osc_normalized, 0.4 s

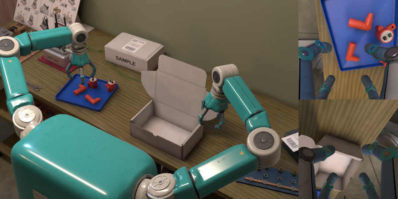R 476 -205 201, -1 17 -99, -91 41 8, 60, tips 0 -37 123, 37 0 123, 0 37 123, -37 0 123. L 479 416 138, -2 4 -100, 71 71 1, 72, tips 0 42 123, 43 0 123, 0 -43 123, -43 0 123. Base. Camera -624 -695 1296, 63 43 -64, 56 -83 -1

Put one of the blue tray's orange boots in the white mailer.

[0.000, 0.000, 0.000, 0.000, 0.000, 0.000, 0.06, 0.000, 0.000, 0.000, 0.000, 0.000, 0.000, 0.000, 0.000, 0.000, 0.000, 0.000, 0.000, -0.012, -0.255, -0.211, -0.062, -0.018, -0.338, -0.14, 0.000, 0.000, 0.000, 0.000, 0.000, 0.000, 0.000, 0.000, 0.000, 0.000, 0.000, 0.000, 0.000, 0.000, 0.000]
